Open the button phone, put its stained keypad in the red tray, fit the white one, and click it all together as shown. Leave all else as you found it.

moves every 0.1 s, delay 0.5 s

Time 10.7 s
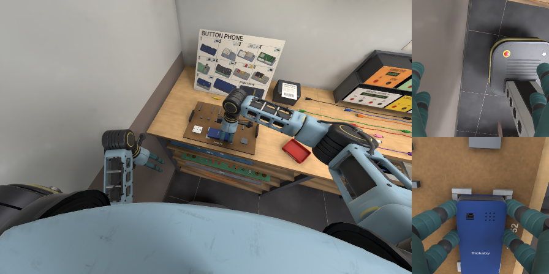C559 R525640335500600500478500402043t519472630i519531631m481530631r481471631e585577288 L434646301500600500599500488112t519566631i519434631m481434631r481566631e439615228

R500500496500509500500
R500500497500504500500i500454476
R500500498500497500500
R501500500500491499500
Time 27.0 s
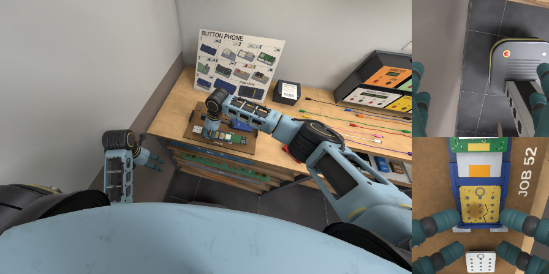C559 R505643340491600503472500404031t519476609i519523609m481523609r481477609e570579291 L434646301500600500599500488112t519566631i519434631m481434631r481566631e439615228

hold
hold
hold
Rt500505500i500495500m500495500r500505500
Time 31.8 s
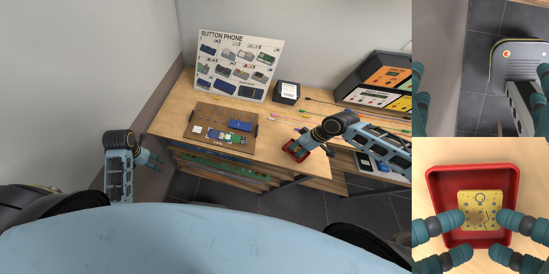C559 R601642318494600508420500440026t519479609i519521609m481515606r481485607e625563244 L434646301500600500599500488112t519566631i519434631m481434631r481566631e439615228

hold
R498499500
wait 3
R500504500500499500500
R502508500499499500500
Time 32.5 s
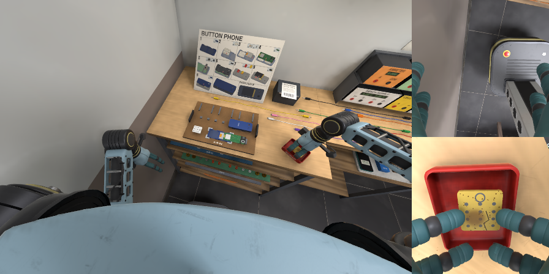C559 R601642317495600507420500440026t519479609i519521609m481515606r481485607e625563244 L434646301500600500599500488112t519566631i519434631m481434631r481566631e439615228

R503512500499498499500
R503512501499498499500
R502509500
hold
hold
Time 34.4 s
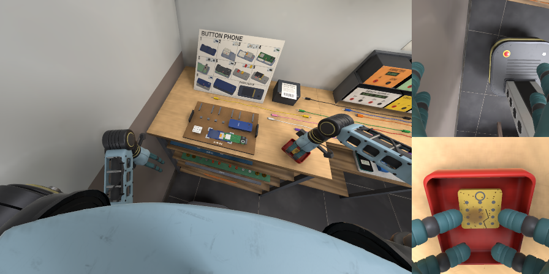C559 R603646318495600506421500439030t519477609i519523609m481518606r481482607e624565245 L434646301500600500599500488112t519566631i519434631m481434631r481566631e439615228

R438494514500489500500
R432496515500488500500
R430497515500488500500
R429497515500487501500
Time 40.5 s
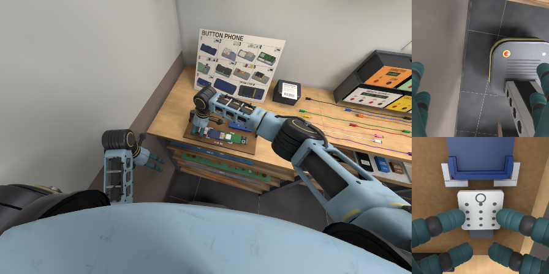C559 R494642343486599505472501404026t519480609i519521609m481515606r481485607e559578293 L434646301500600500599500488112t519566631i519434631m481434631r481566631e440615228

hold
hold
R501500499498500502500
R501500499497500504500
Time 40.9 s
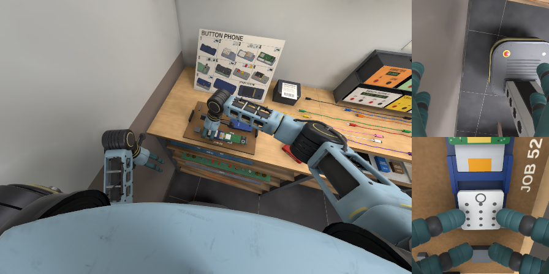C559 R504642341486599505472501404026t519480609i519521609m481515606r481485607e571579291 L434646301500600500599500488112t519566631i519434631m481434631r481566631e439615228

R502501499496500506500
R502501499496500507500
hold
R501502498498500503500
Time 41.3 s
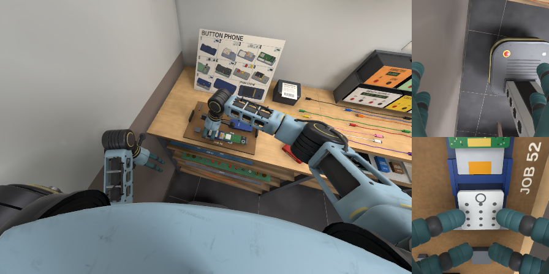C559 R505642340486599504472500404026t519480609i519521609m481515606r481485607e572579291 L434646301500600500599500488112t519566631i519434631m481434631r481566631e439615228

R501502499
R501502499
hold
R502500500
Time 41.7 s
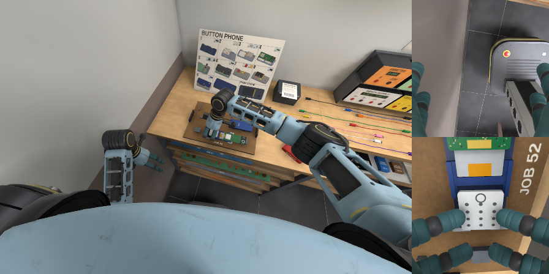C559 R505642340480598500472494404026t519480609i519521609m481515606r481485607e573580290 L434646301500600500599500488112t519566631i519434631m481434631r481566631e439615228

hold
R503500500
R502501500501500498500
R501502499502500496500
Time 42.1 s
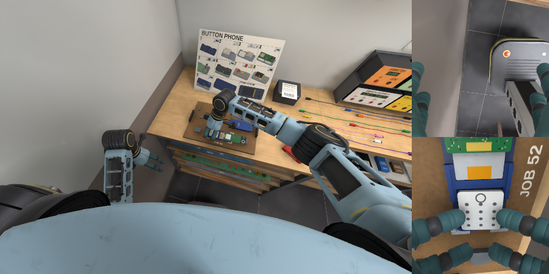C559 R505643340479598499473493404026t519480609i519521609m481515606r481485607e573580290 L434646301500600500599500488112t519566631i519434631m481434631r481566631e439615228

R500503499503500493500i500492496
R500504499503500493500
R500503499503500495500
hold
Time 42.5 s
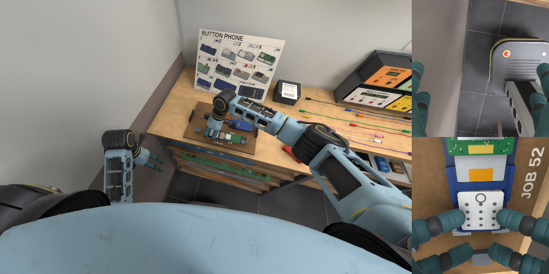C559 R506643340479598499473493404025t519480609i519521610m481515606r481485607e573580290 L434646301500600500599500488112t519566631i519434631m481434631r481566631e439615228

hold
hold
Rt500502499i500494497
Rt500501500i500498499
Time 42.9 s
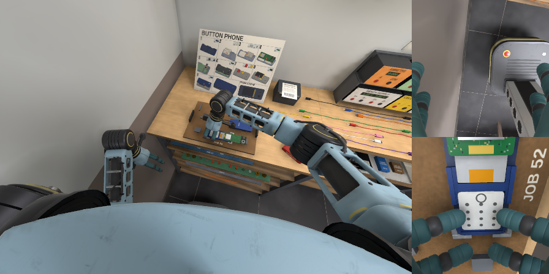C559 R506644341485599501472497404025t519480609i519522610m481515606r481485607e572580290 L434646301500600500599500488112t519566631i519434631m481434631r481566631e440615228

Rt500499500i500501500m500501500r500499500
Rt500497500i500503500m500503500r500497500
Rt500495500i500505501m500506500r500494500
Rt500494501i500506502m500508502r500492502
Rt500494502i500505502m500507503r500492503
Ri500504502m500506503
R501499499t500499501i500504502
R500494499t500500499
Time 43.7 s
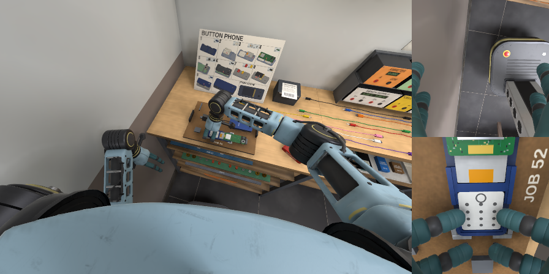C559 R506645341486599503472499404027t519479609i519522609m481516607r481484607e571580290 L434646301500600500599500488112t519566631i519434631m481434631r481566631e439615228

R502490498t500501499
R510489496i500502500
R520491493501500501500i500499499
R531494490501500502500i500498498
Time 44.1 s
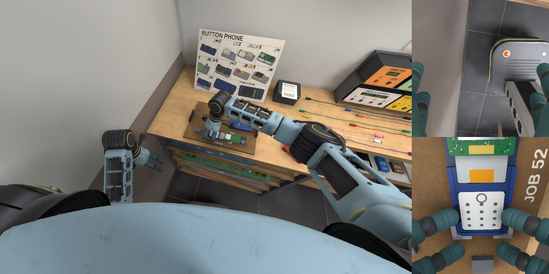C559 R506645341486599503472499404036t519474611i519526610m481523609r481476609e571580290 L434646301500600500599500488112t519566631i519434631m481434631r481566631e439615228

R537495488501499503500
R540496487501499503500
R541496487
R541496487501500502500
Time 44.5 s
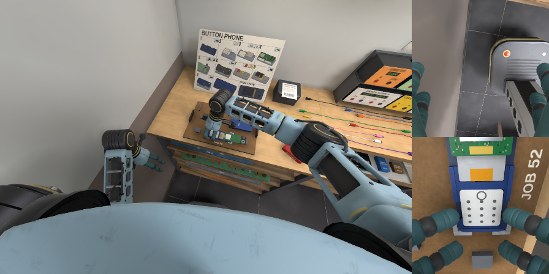C559 R506642340486599503472499404037t519474610i519527612m481525610r481475610e573579290 L434646301500600500599500488112t519566631i519434631m481434631r481566631e440615228

R540495487501500503500
R537496488
R533497489500500502500
R522498493
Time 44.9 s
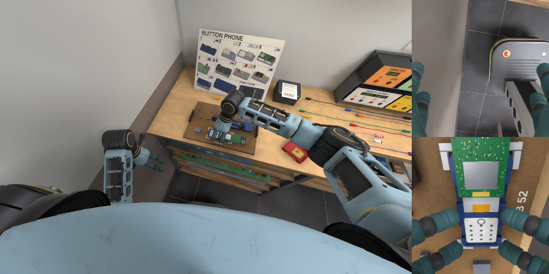C559 R517641337484599504473500404035t519474610i519526610m481525610r481475610e584579286 L434646301500600500599500488112t519566631i519434631m481434631r481566631e439615228

R512498496500500501500
R504499498
hold
hold
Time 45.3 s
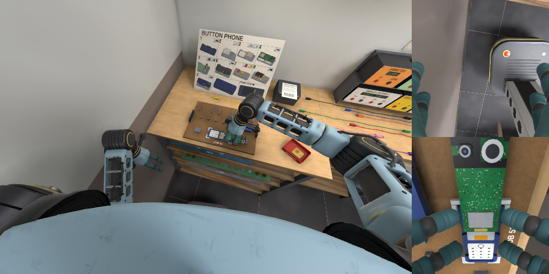C559 R529639333481598506473500404035t519474610i519526610m481525610r481475610e597579279 L434646301500600500599500488112t519566631i519434631m481434631r481566631e439615228

hold
hold
R500504499
R500508499
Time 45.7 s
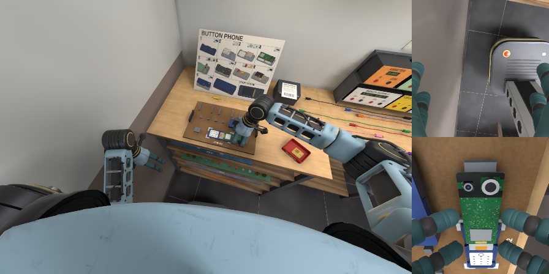C559 R535639332480598506473500404035t519474610i519526610m481525610r481475610e601578276 L434646301500600500599500488112t519566631i519434631m481434631r481566631e439615228

R500511499
R500511499
R500508499
hold
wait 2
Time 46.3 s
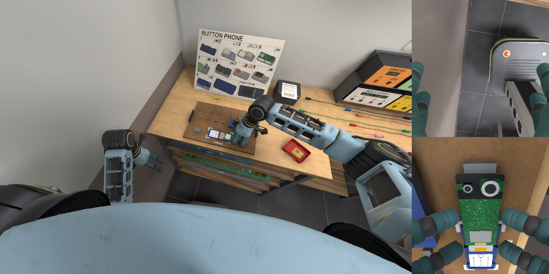C559 R535640332480598506473500404035t519474610i519526610m481525610r481475610e601578276 L434646301500600500599500488112t519566631i519434631m481434631r481566631e439615228

hold
Rt500504499i500496499m500496499r500505499
hold
Rm500496499
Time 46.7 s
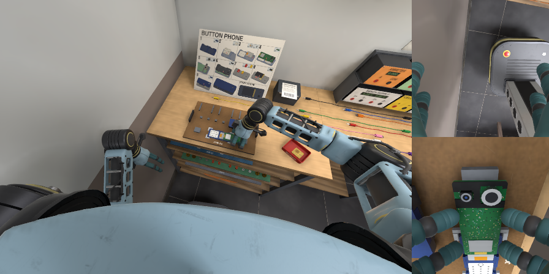C559 R535643332480598506473500404035t519474610i519526610m481525610r481475610e601579276 L434646301500600500599500488112t519566631i519434631m481434631r481566631e439615228

Rt500501500m500499500r500501500
Rt500502499i500496499m500497499r500503499
Rt500504498i500494497m500495497r500505497
R500498499i500493496m500494497
R500495500t500505498r500504498
R495493501i500492496
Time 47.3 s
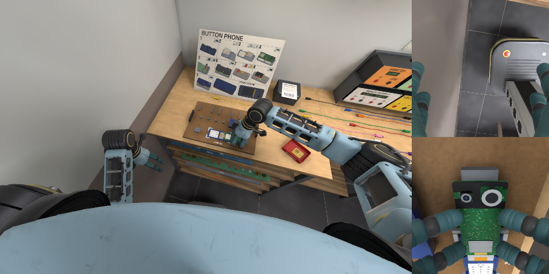C559 R535643332480598506473500404029t519477609i519523609m481522609r481479609e601579276 L434646301500600500599500488112t519566631i519434631m481434631r481566631e439615228

R488494503
R480496504t500505497e487499512
R474498506500500501500
R471499507
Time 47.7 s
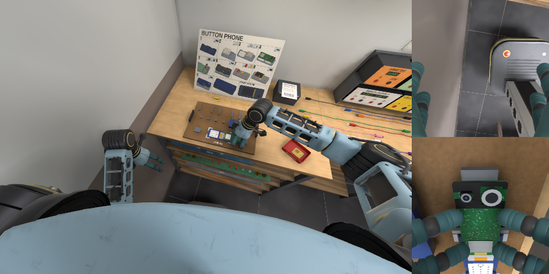C559 R535643332480598506473500404029t519477609i519523609m481518607r481483607e601579276 L434646301500600500599500488112t519566631i519434631m481434631r481566631e439615228

R470500507
R471500507501500501500
R473499507
R478499505
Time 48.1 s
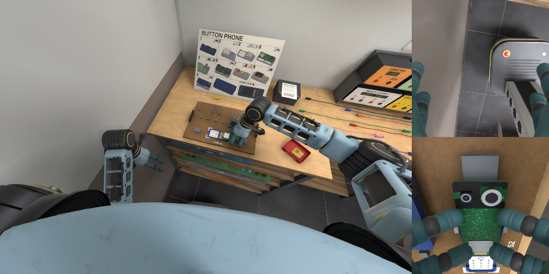C559 R532641333480598506473500404029t519477609i519523609m481516606r481485606e599579277 L434646301500600500599500488112t519566631i519434631m481434631r481566631e439615228

hold
hold
hold
R500499499
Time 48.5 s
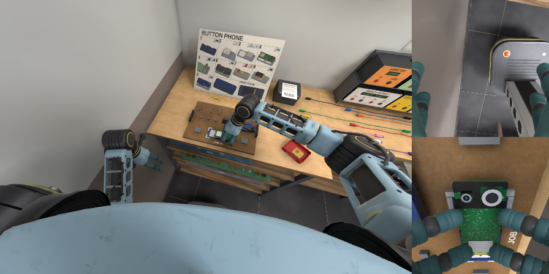C559 R523641335479598505473499404029t519478609i519523609m481516606r481485606e592580282 L434646301500600500599500488112t519566631i519434631m481434631r481566631e439615228

hold
R500499499500500501500
R500500499499500502500
R500500499497500504500
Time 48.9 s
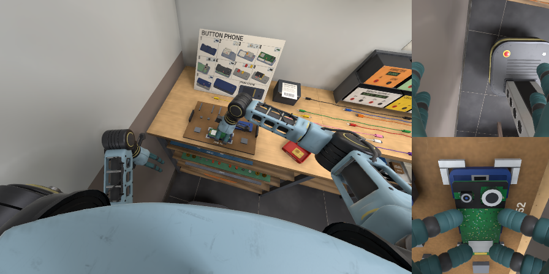C559 R518641337478597506473500404029t519478609i519523609m481516606r481485606e588580284 L434646301500600500599500488112t519566631i519434631m481434631r481566631e439615228

R501501499496500505500
R501501499495500505500
R501502499
R500503499
hold
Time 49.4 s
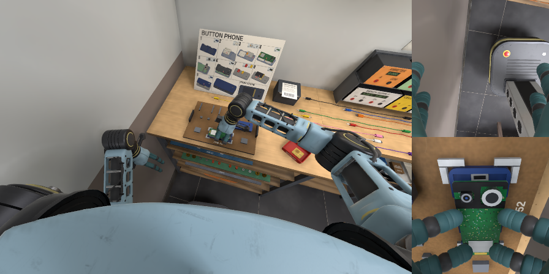C559 R517641337477597506473499404029t519478609i519523609m481516606r481485606e588580284 L434646301500600500599500488112t519566631i519434631m481434631r481566631e439615228

R500502499
R501501499
R502500500
hold
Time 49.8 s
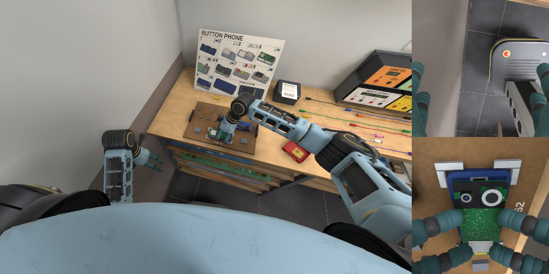C559 R517642337472596501473493404029t519478609i519523609m481516606r481485606e588581284 L434646301500600500599500488112t519566631i519434631m481434631r481566631e439615228

R502500500
R502500499502500498500
R501501499503500497500
R500501499504500496500
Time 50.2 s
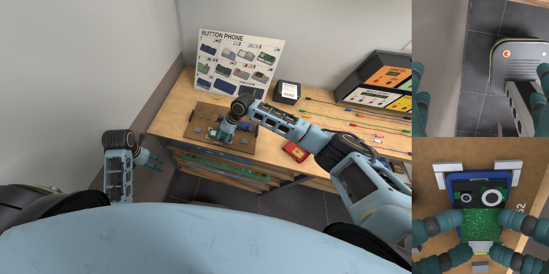C559 R517643337472596501473493404029t519478609i519523609m481516606r481485606e588581284 L434646301500600500599500488112t519566631i519434631m481434631r481566631e439615228

R500502499504500496500
hold
hold
hold
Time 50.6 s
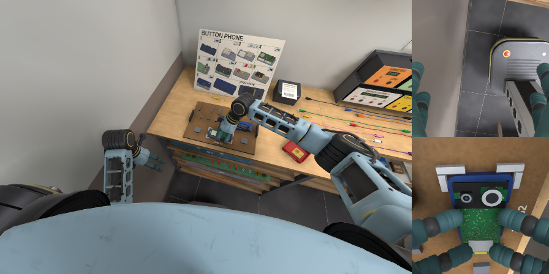C559 R518643337473596502473494404029t519478609i519523609m481516606r481485606e588581283 L434646301500600500599500488112t519566631i519434631m481434631r481566631e439615228

hold
hold
R500496499
R499492499499500500500
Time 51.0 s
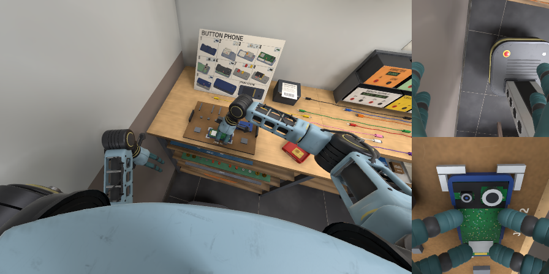C559 R518643337477597505473499404029t519478609i519523610m481516606r481485606e588581284 L434646301500600500599500488112t519566631i519434631m481434631r481566631e439615228

hold
R499494500
hold
hold
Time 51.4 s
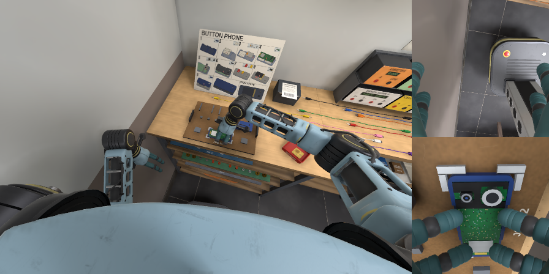C559 R518643337477597505473499404029t519478609i519523610m481516606r481485606e588581284 L434646301500600500599500488112t519566631i519434631m481434631r481566631e439615228

R500499499
hold
R500500499501500500500
R500500499503500501500
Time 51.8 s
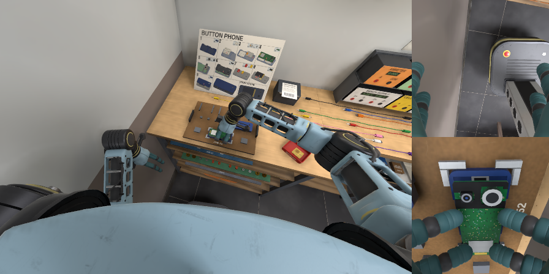C559 R518641337477597505473498404029t519478609i519523610m481516606r481485606e588581284 L434646301500600500599500488112t519566631i519434631m481434631r481566631e439615228

R500501499505500501500
R500501499506499502500
R500501499505499502500
R501502499503500501500
R500502499
R500502499
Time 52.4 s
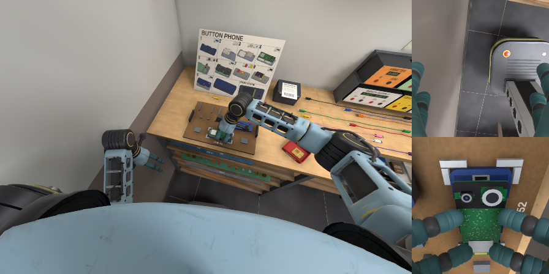C559 R518641337477597505473499404029t519478609i519523610m481516606r481485606e588581284 L434646301500600500599500488112t519566631i519434631m481434631r481566631e439615228

R500501499
R501501498
R501500497
R502500497
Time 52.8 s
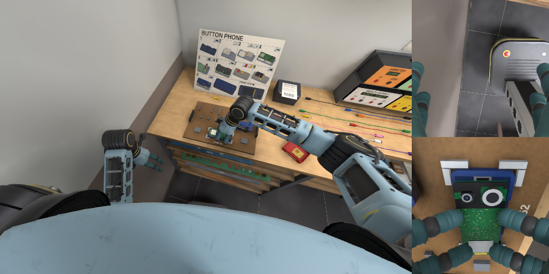C559 R518642337475596511474504404029t519478609i519523610m481516606r481485606e590581283 L434646301500600500599500488112t519566631i519434631m481434631r481566631e439615228

R501500498499500500500
R501500499497500499500
R500501499496500499500
R500501499495500499500t500504499i500491495
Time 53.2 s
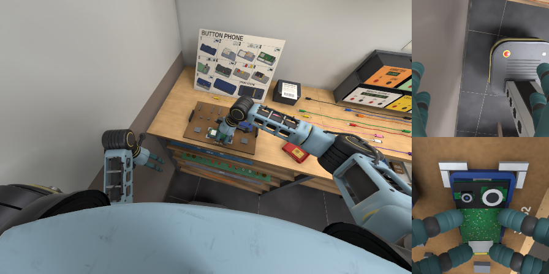C559 R518643337475596511473504404029t519478609i519523610m481516606r481485606e590581282 L434646301500600500599500488112t519566631i519434631m481434631r481566631e439615228

R500502499496500499500
R500501499497500499500
hold
hold
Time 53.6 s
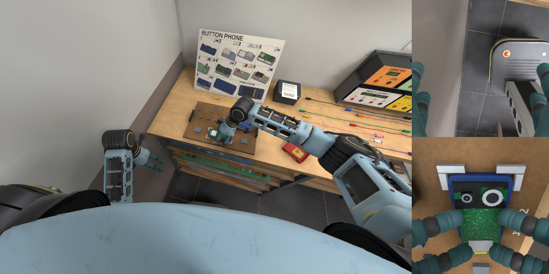C559 R518643337476596510473503404029t519478609i519523610m481516606r481485606e590581282 L434646301500600500599500488112t519566631i519434631m481434631r481566631e439615228

hold
hold
Ri500494496
Rt500501500i500498499
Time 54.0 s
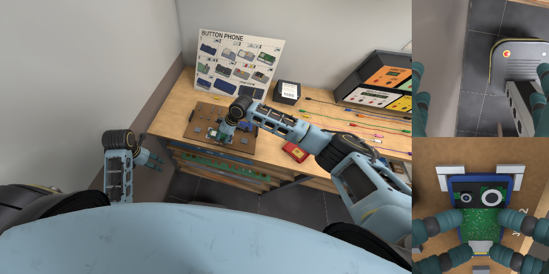C559 R518643337477597505473499404029t519477609i519523609m481516606r481485606e588581284 L434646301500600500599500488112t519566631i519434631m481434631r481566631e439615228

Rt500499500i500501500m500501500r500499500
Rt500497500i500503500m500503500r500497500
Rt500496501i500504501m500505500r500495500
Ri500503501
Rt500498502
hold
R500498499
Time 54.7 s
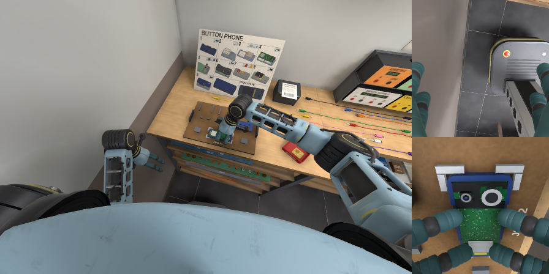C559 R518643337477597505473498404029t519477609i519523609m481516606r481484606e588581284 L434646301500600500599500488112t519566631i519434631m481434631r481566631e439615228

R501494499
R502488500
R510485504500500497500t500501499m500503502r500497502
R519484508499500494500m500504503r500496503
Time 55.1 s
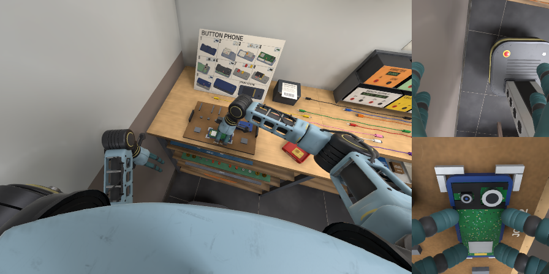C559 R518643336477597505473498404036t519474611i519526610m481521606r481480606e588581284 L434646301500600500599500488112t519566631i519434631m481434631r481566631e439615228

R531483512498500490500r500496503
R538482515497500487500m500503502r500497502
R538483515498500487500
R532485513498500489500m500501501r500498501
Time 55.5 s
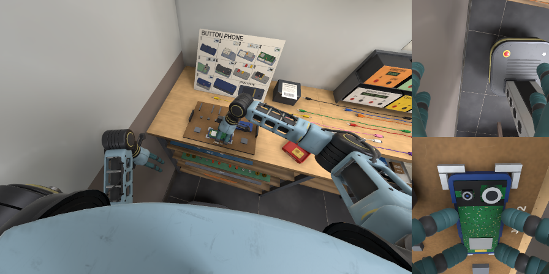C559 R518641337477597505473498404036t519473611i519526610m481521606r481480606e588581284 L434646301500600500599500488112t519566631i519434631m481434631r481566631e439615228

R522490508
hold
R504498500500500498500
R501499499
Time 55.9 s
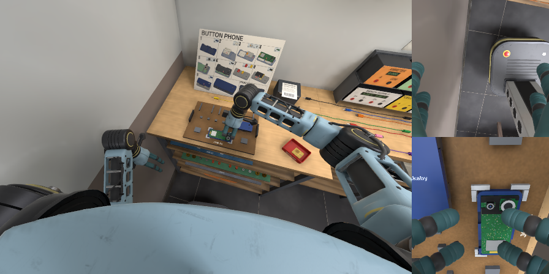C559 R528636341487599503473499404035t519474610i519526610m481525609r481476609e589577285 L434646301500600500599500488112t519566631i519434631m481434631r481566631e439615228

hold
hold
Rt500498502i500501502m500502502r500498502
Rt500490512i500510512m500511512r500490512
